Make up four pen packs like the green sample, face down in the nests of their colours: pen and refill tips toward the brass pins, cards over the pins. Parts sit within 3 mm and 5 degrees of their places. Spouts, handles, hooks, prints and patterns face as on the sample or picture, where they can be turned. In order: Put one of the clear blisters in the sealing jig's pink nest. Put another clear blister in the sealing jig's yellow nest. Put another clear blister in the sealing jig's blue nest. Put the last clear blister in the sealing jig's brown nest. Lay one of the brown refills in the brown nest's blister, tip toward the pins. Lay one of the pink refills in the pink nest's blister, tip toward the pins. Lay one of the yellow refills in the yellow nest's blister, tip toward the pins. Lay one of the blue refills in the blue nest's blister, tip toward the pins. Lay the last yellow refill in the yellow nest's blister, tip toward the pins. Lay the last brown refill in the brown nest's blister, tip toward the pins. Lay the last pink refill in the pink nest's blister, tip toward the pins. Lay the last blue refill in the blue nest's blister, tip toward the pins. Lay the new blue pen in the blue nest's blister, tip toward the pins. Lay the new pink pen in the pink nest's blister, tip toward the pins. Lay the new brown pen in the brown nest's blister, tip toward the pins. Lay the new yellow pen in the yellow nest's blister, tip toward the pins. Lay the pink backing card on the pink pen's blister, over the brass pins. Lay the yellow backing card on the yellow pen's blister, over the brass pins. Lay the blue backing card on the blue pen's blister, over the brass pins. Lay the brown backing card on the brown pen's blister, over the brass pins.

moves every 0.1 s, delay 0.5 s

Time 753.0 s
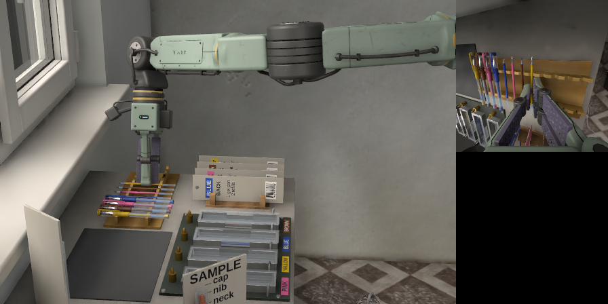C522 R460651571497594465508535593003e529576534

R527486459506500498500e525493446
R529494456507500498500e529497446
R530500456507500499500
R530500456507500499500
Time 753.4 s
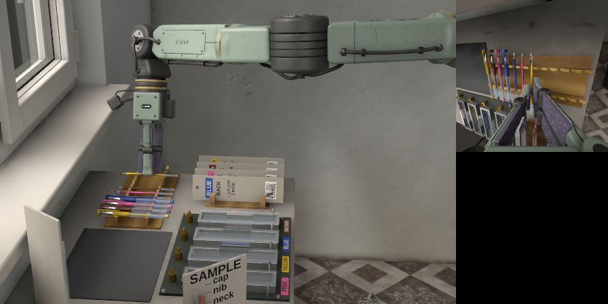C522 R462643568497594467508533594003e530571528

R531501455507500498500
R530500455507499498500
R530500455507499499500
R529500457507500499500
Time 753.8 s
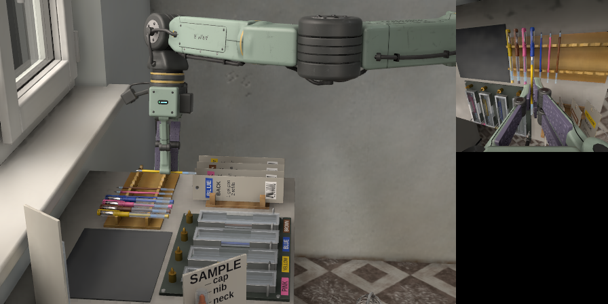C522 R473636551497597476508524597003e540568505

R529501457507500499500
R529503458506500499500
R525511464505500499500
R518519473504500499500
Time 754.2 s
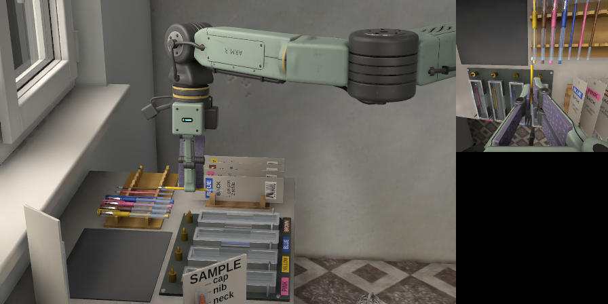C522 R486636532498599486508514599003e557569485

R511525483503500499500
R505524492
R502520497
R500513500
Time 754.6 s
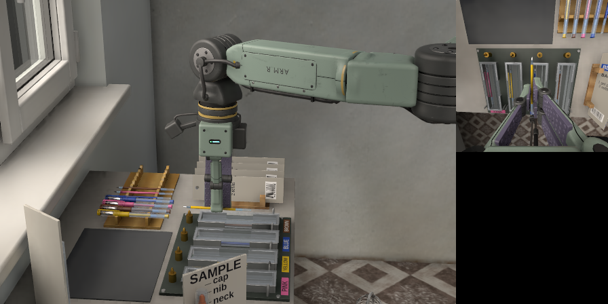C522 R498637514499600496508504600003e576571471

R500507500
R500503500
hold
hold
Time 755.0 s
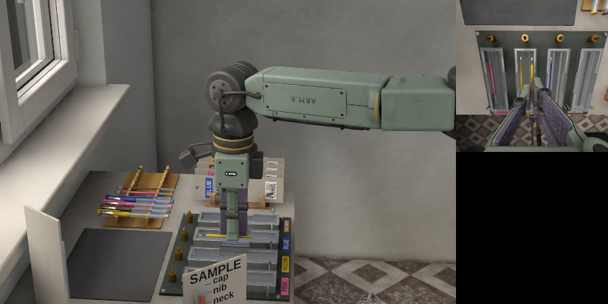C522 R503646506500600500508500600003e585576467

hold
R500500500500500500510
R500500500500500500504
R499497501
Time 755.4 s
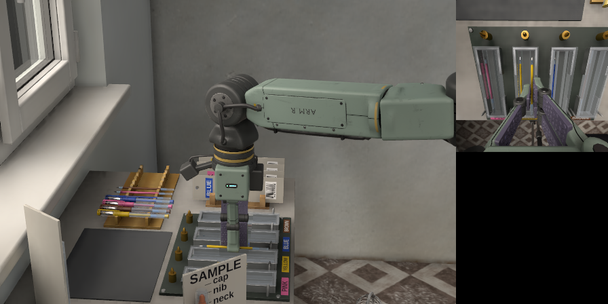C522 R503649506500600500508500600003e584578468

R498490502
R493486510498500500500
R485487522496500500500e476493510
R477491534494500500500e463494516
R471496541493500501500e455495524
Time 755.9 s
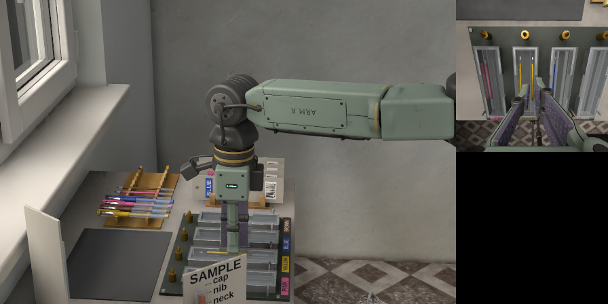C522 R503649506500600500508500600010e585578468

R468498545492500501500e449494532
R468499545492500501500e450496536
R468499545492500501500
R467499546492500501500
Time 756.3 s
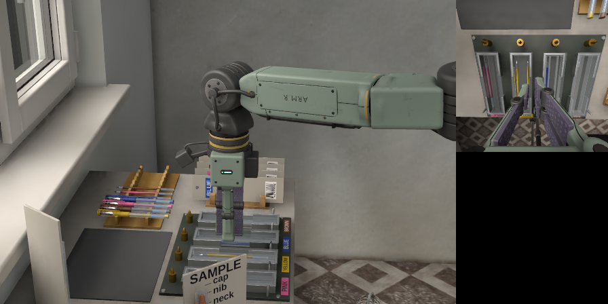C522 R500645510500600497508503600010e580575470

R467500547492500501500
R467499546493500501500
R468499546493501501500
R468501545493501501500
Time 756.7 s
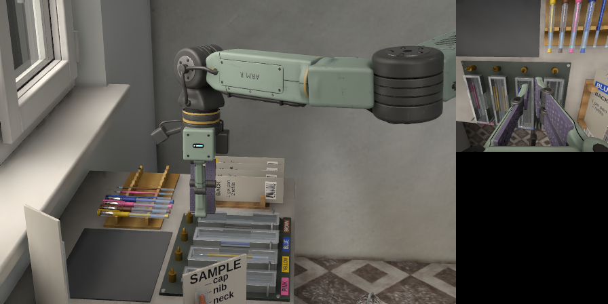C522 R488644528499599486508514599010e560573482

R471503541494500501500
R476505533496500501500
R484507521497500502500
R491510509
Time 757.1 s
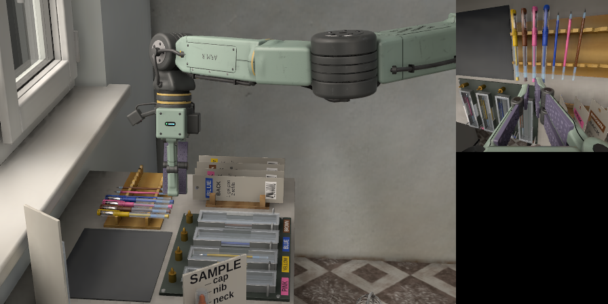C522 R474643548499597475508525597010e541572503

R496509501
hold
R500502499
hold
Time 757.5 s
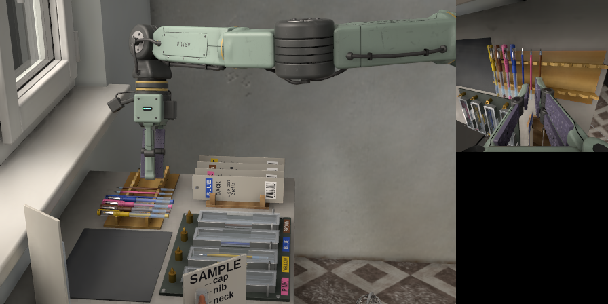C522 R462644565498594467508533594010e531573527

hold
hold
hold
hold
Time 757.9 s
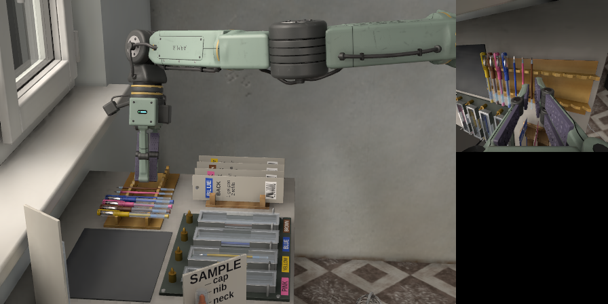C522 R460647568497594466508534594010e530575531

R500503498
R500507497500501499500
R500509496
R499508497
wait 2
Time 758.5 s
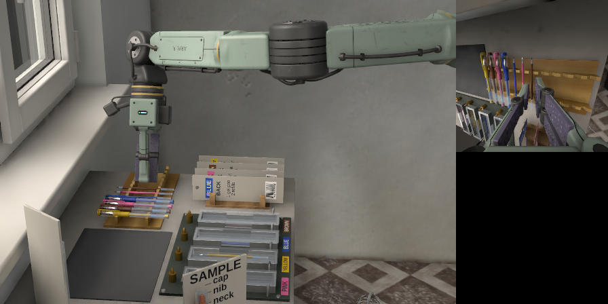C522 R460647567497594466508534594010e530575531

R500500500
R500500500500500500490
hold
hold
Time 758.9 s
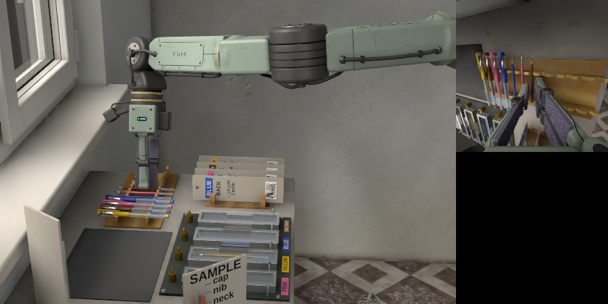C522 R460651566497594466509534594010e530576530

hold
hold
hold
hold
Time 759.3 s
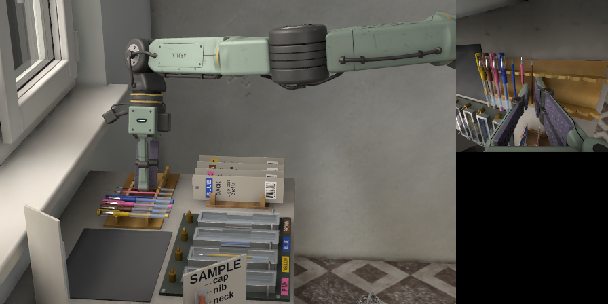C522 R459651566497594466509534594007e530577530

hold
R500497500
R501491500
R505482498501500500500
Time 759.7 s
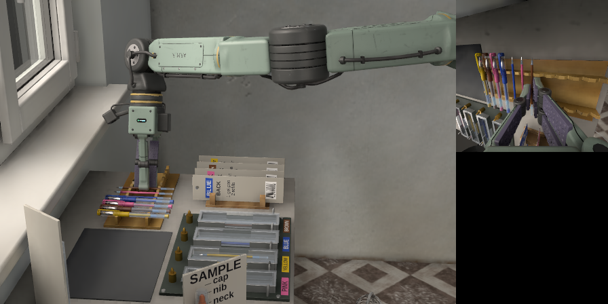C522 R460651566497594466509534594003e530577530

R511473494502500500500
R520470488504499500500
R530473482507499499500
R538484477509500498500
